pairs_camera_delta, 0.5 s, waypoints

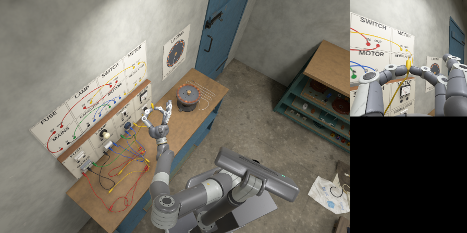R -123 -48 1280, -25 -96 9, 95 -23 22, 5, tips 0 -16 159, 30 94 176, 0 12 161, -30 93 177. Base. Camera 2381, 7 -53 -85

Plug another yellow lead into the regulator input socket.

position x=+2 y=-6 z=-11 rotation rx=+0.2 ry=-0.4 rz=+0.2 grip=-5 thumb thumb_x=+0 thumb_y=+8 thumb_z=-5 index index_x=+0 index_y=+0 index_z=+0 middle middle_x=+0 middle_y=-14 middle_z=-8 ring ring_x=+0 ring_y=-1 ring_z=+1 | base forward=+0 left=+0 turn_left=+0.0
